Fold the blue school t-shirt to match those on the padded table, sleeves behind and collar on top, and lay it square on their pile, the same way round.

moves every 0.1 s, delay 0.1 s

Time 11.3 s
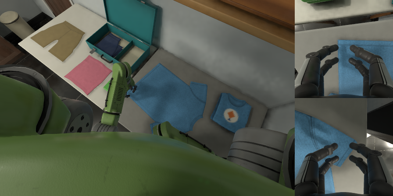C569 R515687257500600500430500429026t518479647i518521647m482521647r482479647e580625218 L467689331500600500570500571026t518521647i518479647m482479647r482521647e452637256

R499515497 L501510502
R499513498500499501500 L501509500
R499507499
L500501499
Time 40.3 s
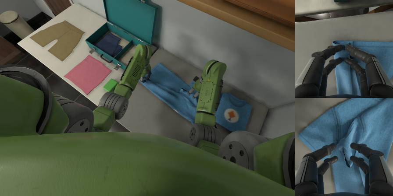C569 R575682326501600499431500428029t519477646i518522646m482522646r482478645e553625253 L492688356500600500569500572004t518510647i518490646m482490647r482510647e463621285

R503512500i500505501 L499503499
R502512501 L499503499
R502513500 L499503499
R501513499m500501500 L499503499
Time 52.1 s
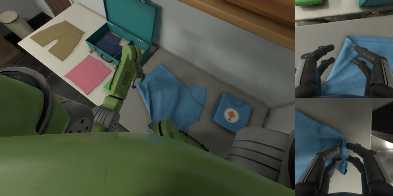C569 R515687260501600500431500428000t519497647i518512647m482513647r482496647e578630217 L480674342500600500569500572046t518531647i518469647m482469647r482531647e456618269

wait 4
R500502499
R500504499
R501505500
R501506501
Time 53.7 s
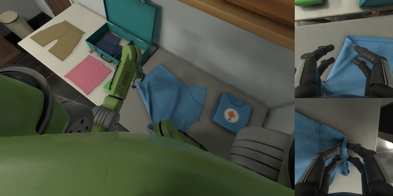C569 R516693261501600499431500428000t519497647i518512647m482513647r482496647e577631216 L480674342500600500569500572046t518531647i518469647m482469647r482531647e456618269

hold
Rt500522486i500464479m500465480r500531479
Rt500503495i500485492m500485492r500509492
Rt500480500i500513499m500512499r500479500
Rt500468500i500526500m500525500r500467500
Rt500467501i500532501m500529501r500465501
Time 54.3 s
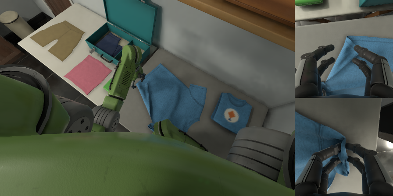C569 R516693261500600499431500428011t519487646i518513645m482515645r482488645e577631216 L480674342500600500569500572046t518531647i518469647m482469647r482531647e456618269

Rt500481500i500520501m500519501r500478500
Rt500494500i500507500m500507500r500492500
Rr500499500
Ri500499500m500499500r500501500
Rt500505499i500493499m500493499r500507499
Rt500507499i500489499m500489499r500511499
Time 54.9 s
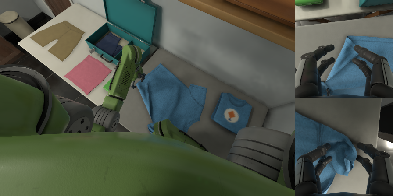C569 R516693261500600499431500428061t519462647i518538647m482539647r482461647e577631216 L480674342500600500569500572046t518531647i518469647m482469647r482531647e456618269

Ri500492499m500491499r500508499
R500498500t500504500i500495500r500505500
R499496499t500495501i500508501m500508501r500493501
R499493498
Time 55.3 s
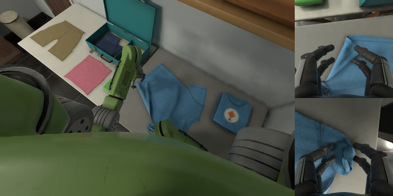C569 R516693261500600499431500428045t519468646i518529646m482529646r482470646e577631216 L480674342500600500569500572046t518531647i518469647m482469647r482531647e456618269

R498491498
R498490497m500503500
R497490496
R497489495
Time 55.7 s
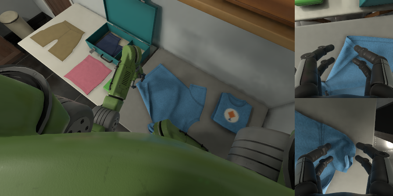C569 R515689261500600500431500428058t519463647i518537647m482537647r482463647e578630216 L480674342500600500569500572046t518531647i518469647m482469647r482531647e456618269

R497489495
R497489494
R497488494
R497488495
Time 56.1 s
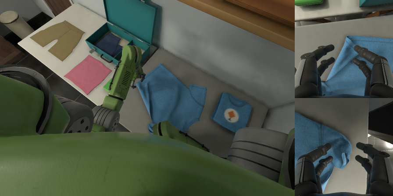C569 R514685258500600500431500428059t519463647i518538647m482537647r482463647e579629218 L480674342500600500569500572046t518531647i518469647m482469647r482531647e456618269

R498489495
R499489496
R499489496e500501503 Le500499500
R500491497
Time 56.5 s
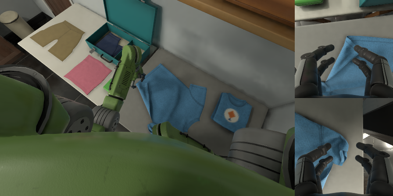C569 R513680257500600500431500428059t519463647i518538647m482538647r482463647e580628220 L480674342500600500569500572046t518531647i518469647m482469647r482531647e456618269

R500492497
R500494498
hold
R500499499
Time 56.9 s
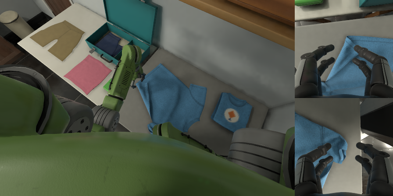C569 R513676256500600500431500428059t519463647i518538647m482538647r482463647e580628221 L480673342500600500569500572046t518531647i518469647m482469647r482531647e456617269

hold
hold
R500503500t500505500i500495500m500495500r500505500
R499507499
R499509499t500505500i500495500m500495500r500505500
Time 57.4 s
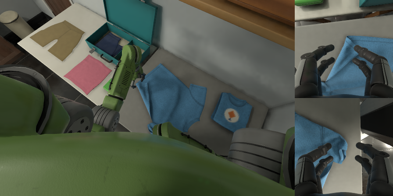C569 R514677256500600500431500428055t519465647i518536647m482536647r482465647e580628220 L480673342500600500569500572046t518531647i518469647m482469647r482531647e456617269

R499510499t500506500i500495500m500495500r500505500
R499512499i500494500m500495500r500505500
R499513499t500507498i500490498m500490498r500510498
R499513499t500501500i500498500m500498500r500502500
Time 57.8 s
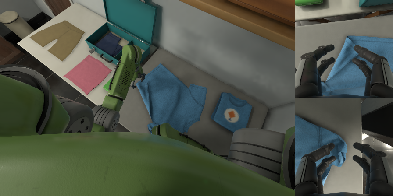C569 R513682255501600499431500428042t519472647i518530647m482530647r482471647e580629221 L480673342500600500569500572046t518531647i518469647m482469647r482531647e456617269

R499513499i500499500m500499500
R499513500i500502501r500498501
R499513499i500501500m500501500
R499512499
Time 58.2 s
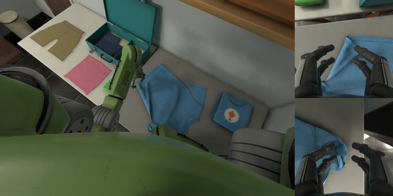C569 R513687255501600499431500428039t519472647i518527647m482527647r482472647e581631221 L480673342500600500569500572046t518531647i518469647m482469647r482531647e456617269

R499511499
R499509499
R499508499
hold
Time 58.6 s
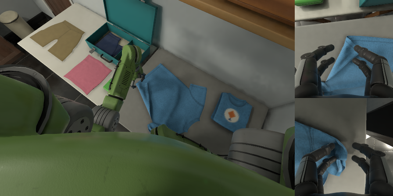C569 R512692255501600499431500428040t519472647i518528647m482528647r482472647e581632221 L480673342500600500569500572046t518531647i518469647m482469647r482531647e456617269

hold
hold
R500500500t500506500i500495500m500495500r500505500
hold
R501500500t500506500i500495500m500495500r500505500
